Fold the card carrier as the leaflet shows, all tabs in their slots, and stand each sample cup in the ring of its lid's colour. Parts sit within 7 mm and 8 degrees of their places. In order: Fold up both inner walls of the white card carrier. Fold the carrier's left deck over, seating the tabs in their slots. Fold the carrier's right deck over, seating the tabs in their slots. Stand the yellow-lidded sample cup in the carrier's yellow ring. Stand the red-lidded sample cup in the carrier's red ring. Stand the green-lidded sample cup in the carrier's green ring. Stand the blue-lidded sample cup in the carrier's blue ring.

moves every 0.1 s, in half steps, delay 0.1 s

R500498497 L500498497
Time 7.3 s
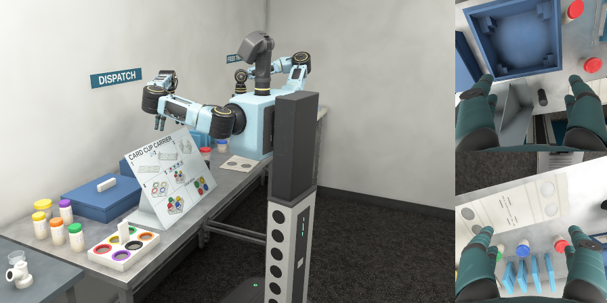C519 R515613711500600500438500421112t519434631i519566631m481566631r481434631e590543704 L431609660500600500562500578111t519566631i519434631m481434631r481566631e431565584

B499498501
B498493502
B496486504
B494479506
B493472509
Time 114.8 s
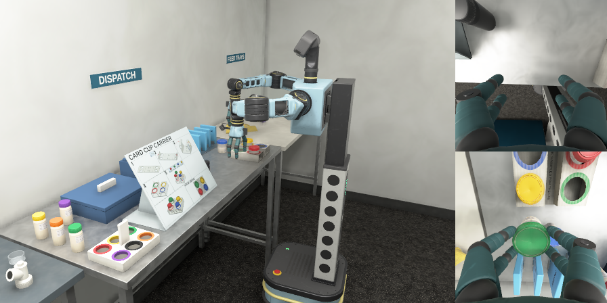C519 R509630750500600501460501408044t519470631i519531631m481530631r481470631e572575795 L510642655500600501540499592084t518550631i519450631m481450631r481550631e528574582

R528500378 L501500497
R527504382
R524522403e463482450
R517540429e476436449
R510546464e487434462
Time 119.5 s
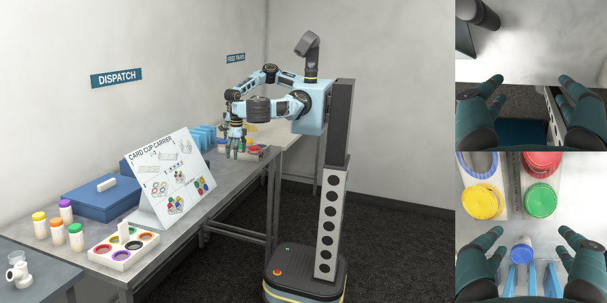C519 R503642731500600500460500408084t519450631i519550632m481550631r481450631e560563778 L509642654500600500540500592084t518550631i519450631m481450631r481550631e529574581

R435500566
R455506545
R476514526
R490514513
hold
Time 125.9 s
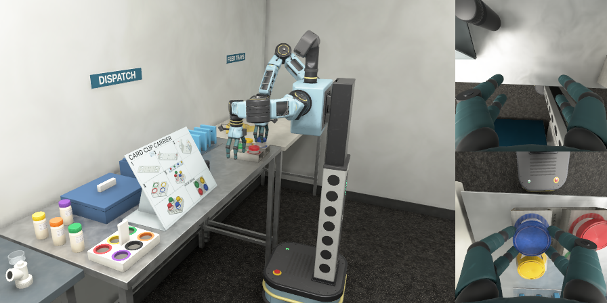C519 R546650738500600500460500408046t519470630i519532631m481530631r481473631e576535775 L509642654500600500540500592084t518550631i519450631m481450631r481550631e529574581

R503512501i501474493m501476493r501523493
R503508501499500498500i501474493m501476493r501523493
Ri501474493m501476493r501523493
Ri501474493m501476493r501523493
Ri501474493m501476493r501523493
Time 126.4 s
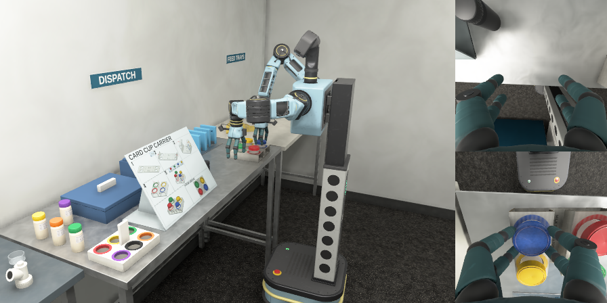C519 R546653738501600500460500408046t519470630i519532631m481530631r481472631e574536773 L509642654500600500540500592084t518550631i519450631m481450631r481550631e529574581

Ri501474493m501476493r501523493
Ri501474493m501476493r501523493
Ri501474493m501476493r501523493
Ri501474493m501476493r501523493
Ri501474493m501476493r501523493
R502500499t500508498i501486497m501487497r501512497
Rt500499500i500499500m500499500r500499500
Rt500498500i500502500m500502500r500498500
Rt500496500i500504500m500504500r500497500
R504492500501500502500t500490500i500510500m500511500r500488500
R505478502t500479500i500521499m500522499r500476499
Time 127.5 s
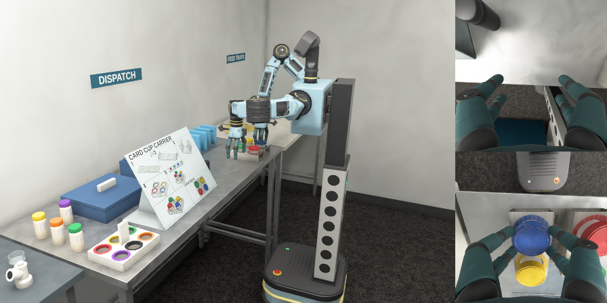C519 R546653738501600500460500408050t519468630i519534631m481532631r481470631e574536773 L509642654500600500540500592084t518550631i519450631m481450631r481550631e529574581

R504458500t500485501i500515500m500517500r500481500
R506436500t500492500i500508500m500510500r500489500
R519420495
R540412487
R554414479r500501500
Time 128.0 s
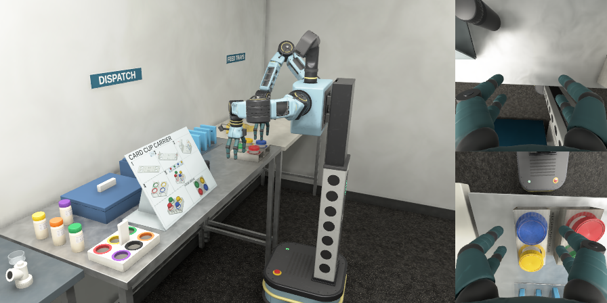C519 R546644738500600500460500408085t519450631i519551631m481550631r481450631e582531776 L509642654500600500540500592084t518550631i519450631m481450631r481550631e529574581

R561424474
R555438476
R543456483
R528472489
hold
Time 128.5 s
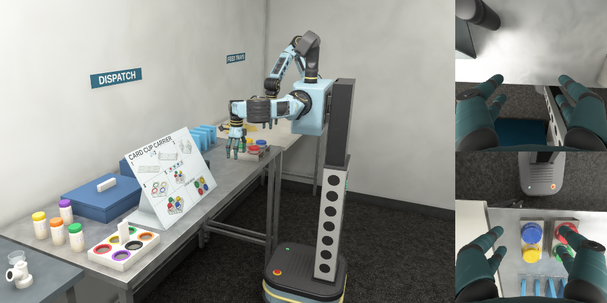C519 R557627733499600501460500408084t519450631i519550631m481551631r481450631e598526779 L509642654500600500540500592084t518550631i519450631m481450631r481550631e529574581

hold
hold
hold
hold
hold
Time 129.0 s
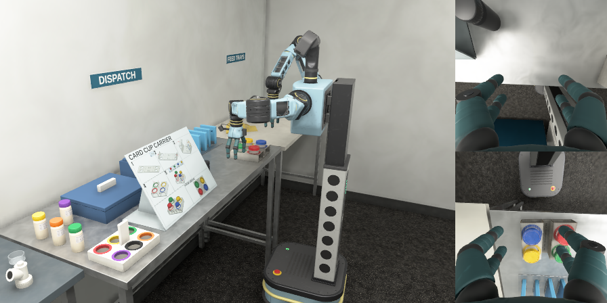C519 R560625732500600500460500408084t519450631i519550631m481551631r481450631e600525779 L509642654500600500540500592084t518550631i519450631m481450631r481550631e529574581

hold
hold
hold
hold
hold
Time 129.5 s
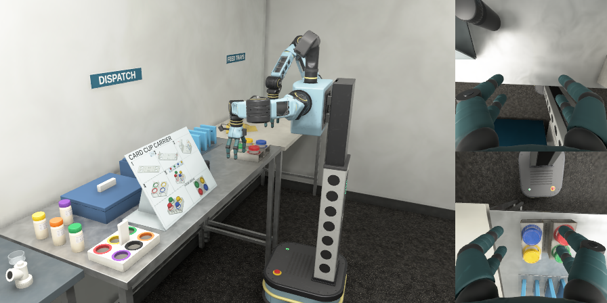C519 R560625732500600500460500408084t519450631i519550631m481551631r481450631e600525780 L509642654500600500540500592084t518550631i519450631m481450631r481550631e529574581

done
